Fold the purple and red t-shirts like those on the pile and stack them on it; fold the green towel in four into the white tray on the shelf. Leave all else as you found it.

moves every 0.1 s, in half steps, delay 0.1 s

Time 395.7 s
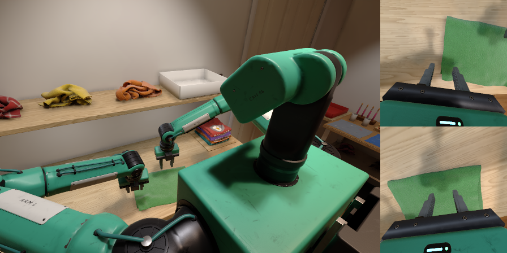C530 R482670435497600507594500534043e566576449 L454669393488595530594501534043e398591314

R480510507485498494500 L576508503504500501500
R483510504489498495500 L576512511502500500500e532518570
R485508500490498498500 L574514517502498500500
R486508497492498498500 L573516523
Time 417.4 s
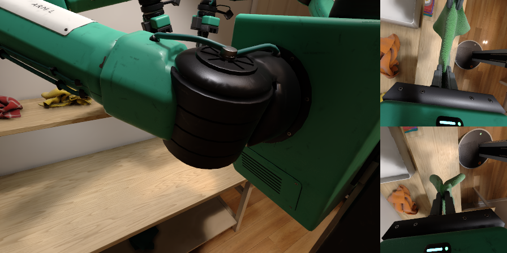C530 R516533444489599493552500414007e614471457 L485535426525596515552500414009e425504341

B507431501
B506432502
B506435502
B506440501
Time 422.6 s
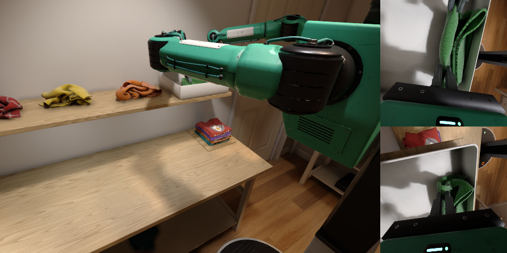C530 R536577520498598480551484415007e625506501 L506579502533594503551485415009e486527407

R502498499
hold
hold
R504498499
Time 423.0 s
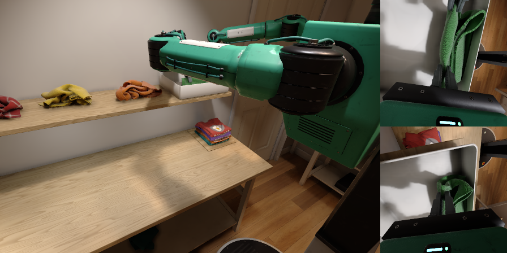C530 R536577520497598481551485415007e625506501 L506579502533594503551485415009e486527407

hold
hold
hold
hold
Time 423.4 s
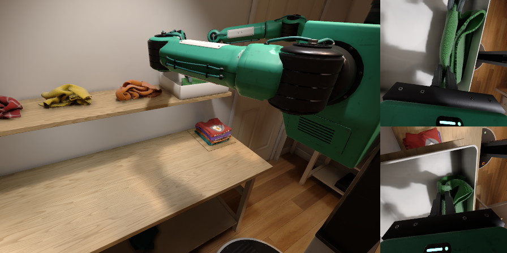C530 R536577520497598481551485415007e625506501 L506579502533594503551485415009e486527407

R497490505 L497490505
R493482513 L493482513
R489476520 L489476520
R485478525 L485478525
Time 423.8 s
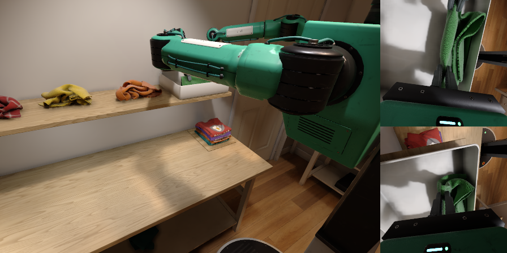C530 R535575522497598481551485415007e624506501 L504577504533594503551485415009e487526408

R482480529502500500500 L484480529501500502500
R482484530504500501500 L482484530503500503500
R483488527503500503500 L483488527503500503500
R486492521503500503500 L486492521
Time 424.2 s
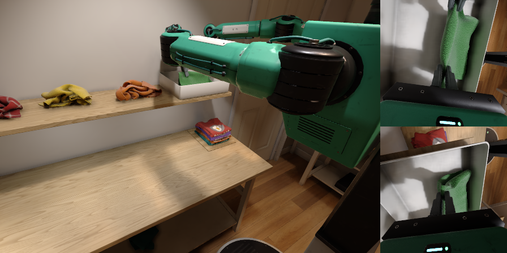C530 R531571529497598482551486415007e618507498 L500573511532595504551486415009e494524415

R493494511 L495494511502500500500
R500496502
hold
hold
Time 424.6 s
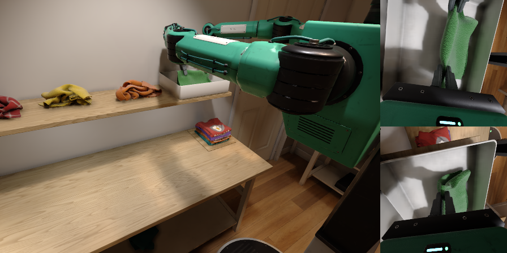C530 R529571532496598483551487415007e614508497 L499573514531595505551488415009e499523419

hold
hold
R503498497 L504498493
R503496495 L504498491
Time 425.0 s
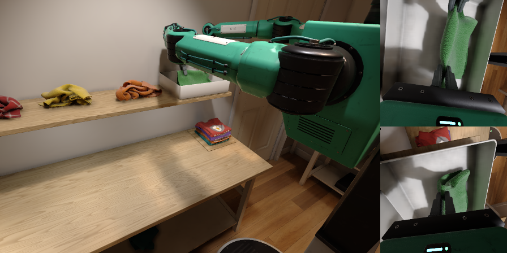C530 R529571532496598483551488415007e614508497 L499573514531595505551488415009e499523418

L504498491
hold
R503498495
hold
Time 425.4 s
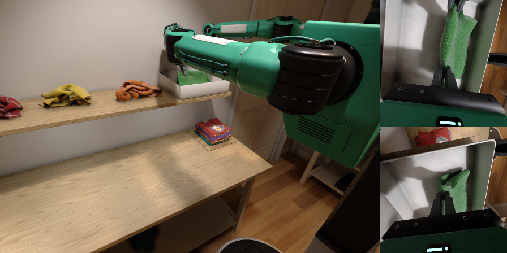C530 R529571531496598483551488415007e615508497 L499573513531595505551488415009e498523418

R500498500502500500500 L500496500502502500500
R496496509505500503500 L496494507505502503500
R492494516509500504500 L492494515507500506500
R488494522511500507500 L487494517511500507500
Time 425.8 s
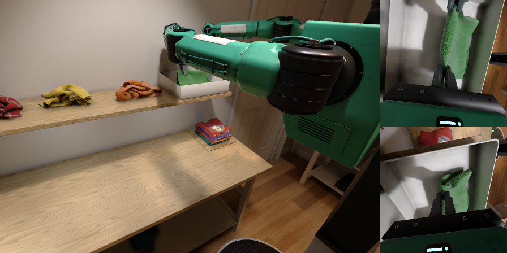C530 R528571533494599486551490415007e614508497 L498572515530595507551490414009e499523418

R486494523513500507500 L486496521513500507500
R485498525515500508500 L484498523515500508500
R486500523515500508500e482504489 L488500524516500508500
R489502520512500509500 L487502517514500510500
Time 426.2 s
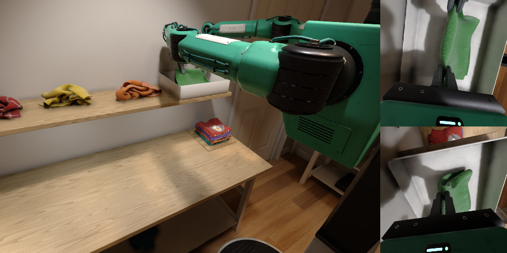C530 R525570539490599494551500414007e613508496 L495572520525596515551500414009e501523420

R493500513511500507500 L493502511511500507500
hold
R502498499 L501498496
hold
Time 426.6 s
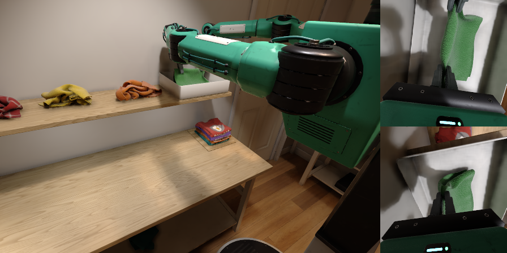C530 R523571541486599500551507414007e613507496 L493573523522595520551506414009e501523420

hold
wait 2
R504506493e486512497 L504506493e511500507
R507516489498500500500e490516498 L507516489500500500500
R507524487e489522501 L508522485498500500500
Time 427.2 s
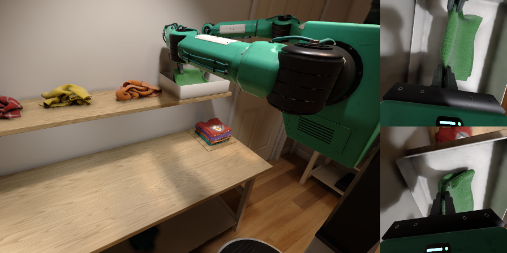C530 R523571541486599500551507414007e613507496 L493573523522595520551506414009e501523420

R507526487496500499500 L510526484
R510530486497500497500 L508530484499500498500
R510528486497500497500 L506528485497500497500
R510528486 L508528485
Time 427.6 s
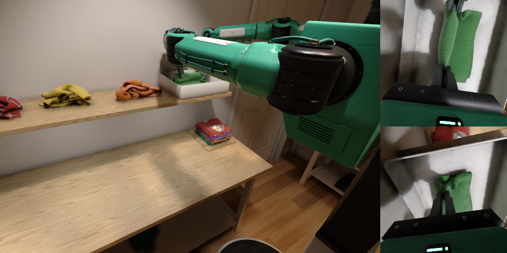C530 R524577539488599497551504414007e614510496 L494579521523596519552504415009e498525418

R509528488496500499500 L510528486496502499500
R509524488 L508524485
R505520489496500499500 L507520487496500499500
R504512493499500498500 L504512491
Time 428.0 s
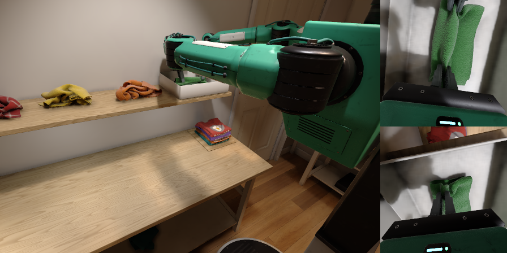C530 R526583537489599495551501414007e615512497 L495585519524596516551501414009e498529417

hold
hold
hold
R507500489 L505502489
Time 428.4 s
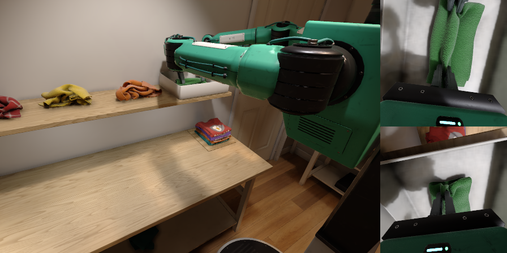C530 R526585537490599494551500414007e614513497 L496586518525596515551500414009e498529418

R513500481 L511502480
R514500477 L513502474
R516500477 L513500472
R514498477 L513500474
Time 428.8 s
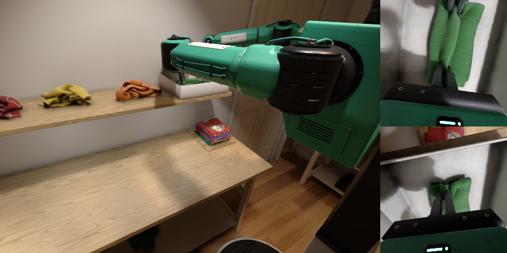C530 R527585534489599494551500414007e617511499 L497586516524596516551501414009e494530414

R514500479 L512500476
R510500484
L504500493
R505500497
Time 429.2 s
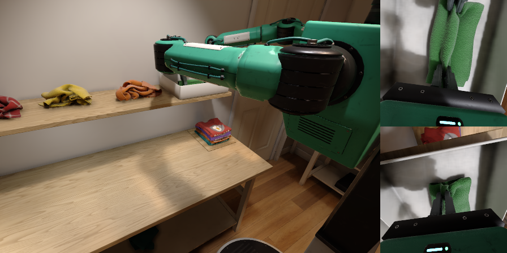C530 R529585530489599494551501414007e621509500 L499586512524596516551501414009e490530410

hold
L503500495
R507500489 L507500487
R513500483 L511502480
R517500475 L513502474e488500489
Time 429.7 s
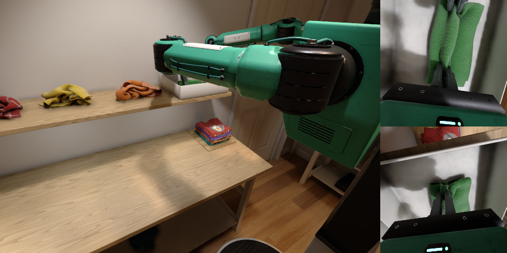C530 R530585530489599494551500414007e621509500 L500586512524596516551501414009e489530410

R520498472 L516500471e487498486
R520500470 L516498469e486498484
R520500472 L518500470
R517502473 L516502471
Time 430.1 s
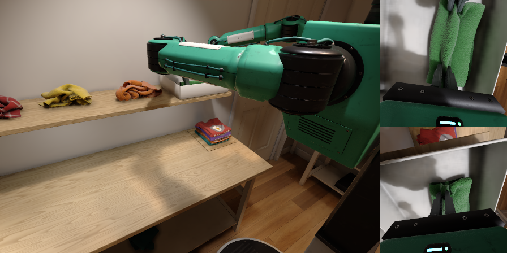C530 R533585525489599494551501414007e626506502 L503586507524596516551501414009e484529405

R514498479498500500500 L512500476499500498500
R509492490493500496500 L505494489493500496500
R502484500487500493500 L500486500487500493500
R496480509484500490500 L496480509482500489500
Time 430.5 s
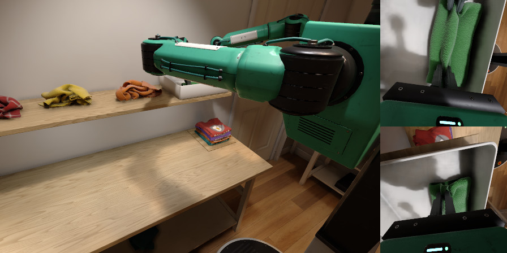C530 R535584521490599493551499414007e629505502 L505586503526596515552499414009e482529402

R492478515482500489500 L492480515482500489500
R487480517486500490500 L489480518487502493500
R487484519 L489484520493502496500
R486486521497500497500 L486488521496500499500
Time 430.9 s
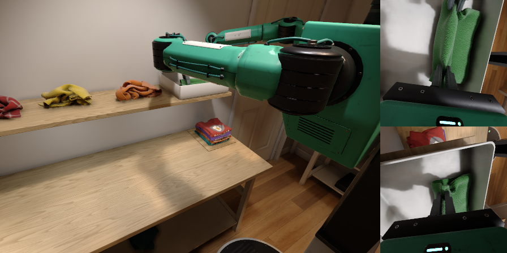C530 R533581525497598481551485415007e621509500 L503582506532595504551486415009e490528411

R486490523 L488490524
R485496527503500503500 L485492525505500503500
R484498529513500507500 L484496529511500507500
R482498529516500510500 L482498529516500510500
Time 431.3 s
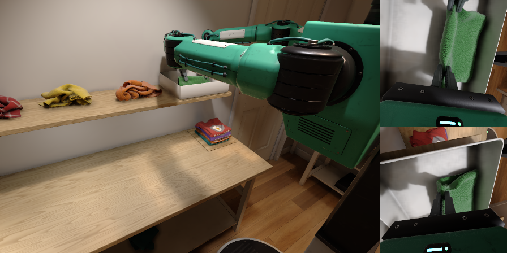C530 R530579530497598480551485415007e614512497 L500580512532595503551485415009e498527418

R482496529518500511500 L485498527518500511500
R485498525516500508500 L484498523516500510500
R489498520515498508500 L487500519513500507500
R493500511 L493500511509500504500
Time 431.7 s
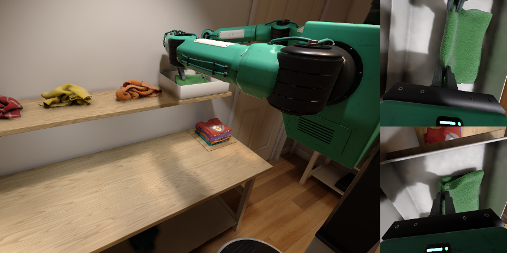C530 R525579537490599493551499414007e613512496 L495581519525596514551499414009e501527420

R499498504503500503500
hold
hold
R503498495 L504496493
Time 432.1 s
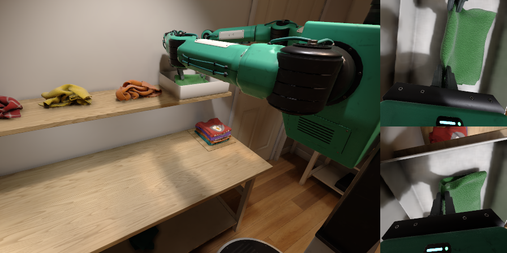C530 R525579539489599495552501414007e613512496 L494581521525596516551501414009e501527420

R506498493 L506498491 B502500500
R509498488e498496500 L510498486e495496497 B505500500
R512498485 L511498482 B508500500
R513500481 L512498478 B511500500
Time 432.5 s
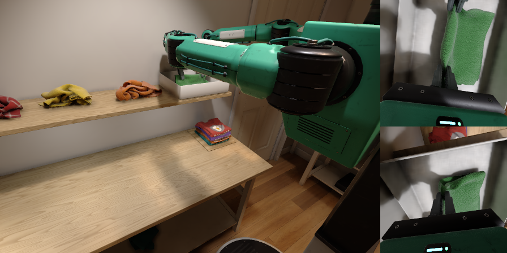C530 R525579538489599495552502414007e614511498 L495581520524596516551502414009e498526419

R517500475 L517500475 B513500500
R517498475 L517498475 B514500500
R517498475 L517498475 B513500500
R516498477 L516496477 B512500500
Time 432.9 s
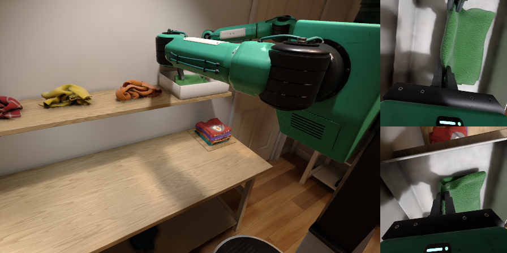C530 R525579539489599495552502414007e616507504 L495581520524596516551502414009e489526418

R513496481 L513496481 B509500500
R509496488 L508496485 B506500500
R506496493
hold
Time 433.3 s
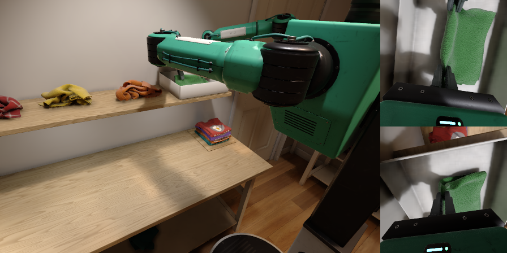C530 R525579539489599495552502414007e617505508 L494581521524596516551502414009e483526417

hold
hold
hold
R503496497500500500500 L501496496500500500500
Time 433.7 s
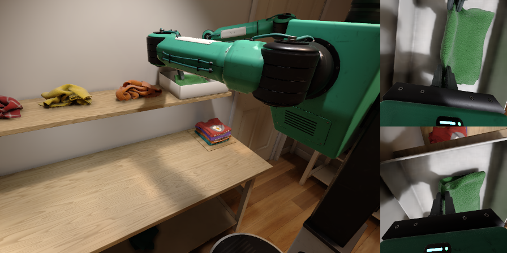C530 R525579539489599495552502414007e617505508 L495581520524596516551502414009e483526418

R506484493495500497500 L504484493495500497500
R509468488489500493500 L509468488489500493500
R511458480484500492500 L513458481484500492500
R517454475480500489500 L515454475480500491500
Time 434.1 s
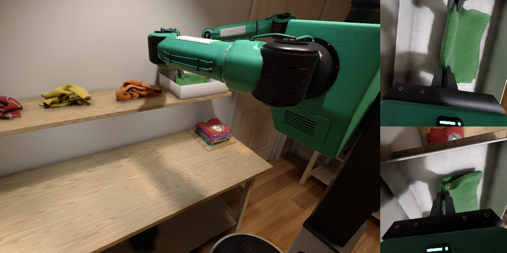C530 R525576538491599491552497414007e617505508 L495578520527595513551497414009e484525419

R520454472477500486500 L518452470477500486500
R519454468473500483500 L521454466471500482500
R522456462471500482500 L522458462470500482500
R523460458470500482500 L525460459469500484500
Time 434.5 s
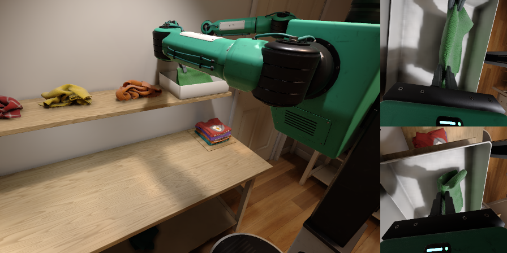C530 R529567533500597475550478416007e614504506 L498569514536593497550478416009e488522422

R527464457470500480500 L526464453469500484500
R528470454470500480500 L529468452470502482500
R526476455473500483500 L526476453473502483500
R522482462479500486500e481514493 L522482460479500486500e517502513
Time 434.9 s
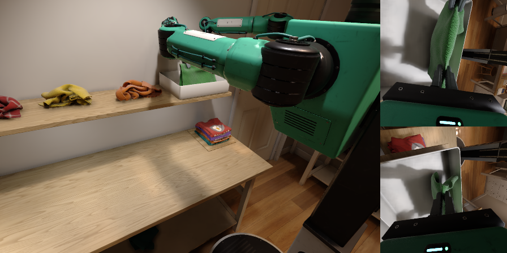C530 R534560524513588455546455424007e610505505 L503561506547586478546455424009e491521425

R514490477487500493500 L513490474485500492500
R509494490 L505494487
R505498495498500500500
R503498497 L503498495498500500500
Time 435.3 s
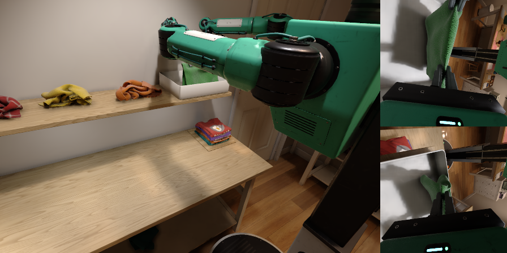C530 R536557520518583447543445429007e610506505 L506559501552580470543445429009e491521425

hold
hold
hold
hold
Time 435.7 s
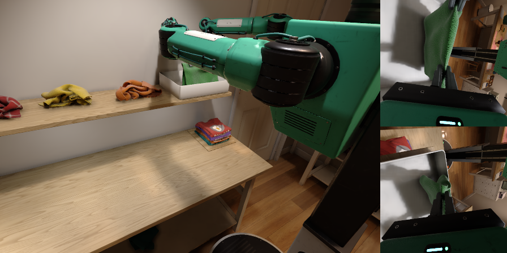C530 R536557520518583446543445429007e610506505 L506559501552579469543444429009e492521425

hold
hold
hold
hold
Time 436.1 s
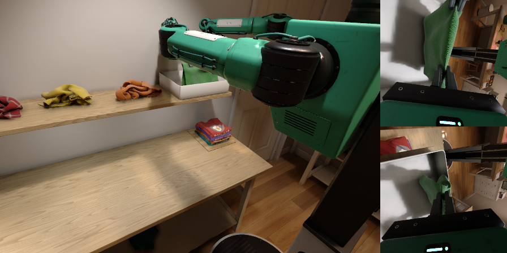C530 R536557520518583447543445429007e610506505 L506559501552580469543444429009e492521425

hold
R500494502507500504500 L500494500507500504500
R496490507516500510500 L496490507518500509500
R495486511525500515500 L493486511525500515500
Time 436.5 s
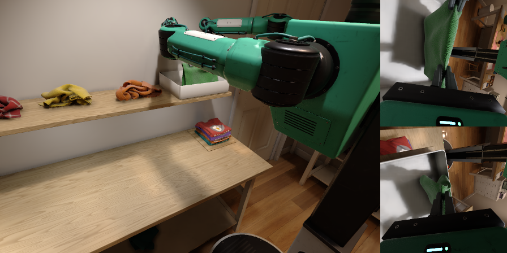C530 R536557520517584448544446428007e611505505 L506559502551581471543446428009e491521425

R493486513530500518500 L493486513529500518500
R492486515532500521500 L490488514532500519500
R492490516532500521500 L490490516534500519500e471484470
R491496518532500519500 L490494516534500519500e470486465
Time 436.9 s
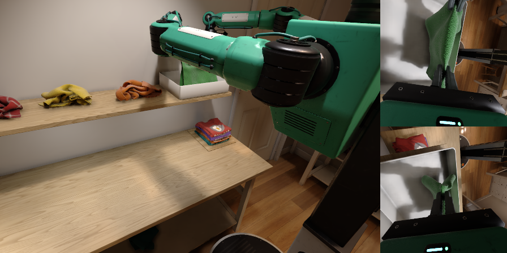C530 R534555523506594466549467419007e618498507 L504557505541590487548467419009e484517419

R490498516532500519500 L492496515532498519500
R492498515532500521500 L490498514532498519500
R492498515532500521500 L490498514532500519500
R492498515532500519500 L492496515534500519500
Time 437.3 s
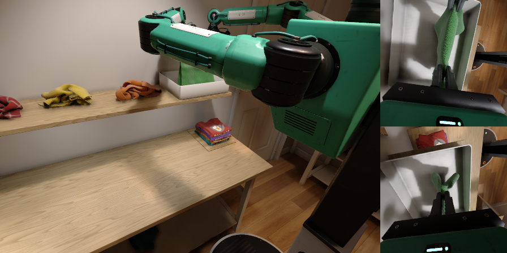C530 R532555527493599488551494414007e626492508 L502556509528595509552493415009e477515412

R492496515532500519500e521478497 L492496515534500519500
R493496513532500521500e524474496 L491496512532500519500
R493494513532500521500 L491496510532500519500
R495496513532500519500 L493496511534500521500e481496470
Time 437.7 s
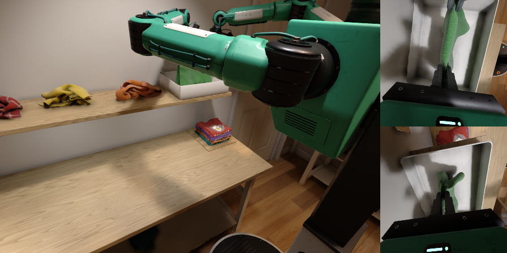C530 R530554531479597511550520416007e633486508 L499556512515594531551520416009e472515405

R495498511532500519500 L493498511534500521500
R495498511532500521500 L493498511532500519500
R495502511532500521500 L495502511532500519500
R496506509532500519500e506500501 L493506511532500519500
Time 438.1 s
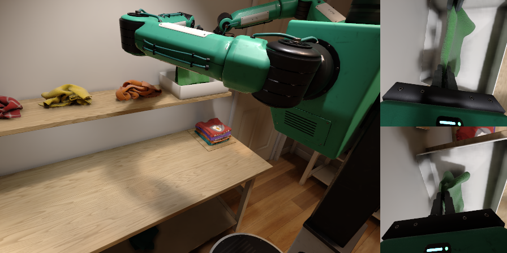C530 R528554534466588533545546424006e637481506 L498556515503585552546545424009e468515398

R496508509532500519500e506516510 L494506509532500519500
R496510509532500519500e503522511 L494508509532500519500
R496510507532498519500e498522510 L498510508532500519500
R497508505529498518500e496522509 L497510505530500518500
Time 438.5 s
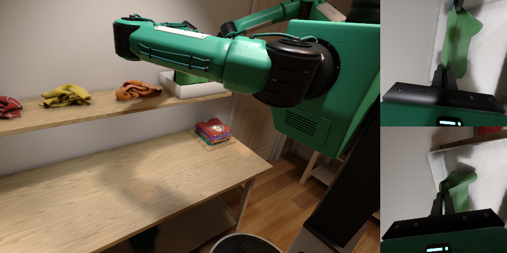C530 R527556536455573552538568437006e639482507 L496557518492571570538567436008e465518394

R497506503523500516500e493526511 L497506503525500515500
R500504500514500510500 L500504500515500508500
hold
L502496499504498501500
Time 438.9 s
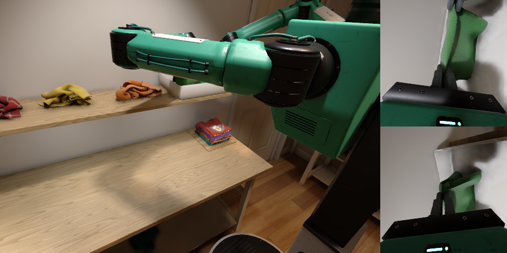C530 R526558537448559562530580448006e639486509 L495560519486558581531580448008e463523391

R502496499502500500500
hold
hold
L500498498
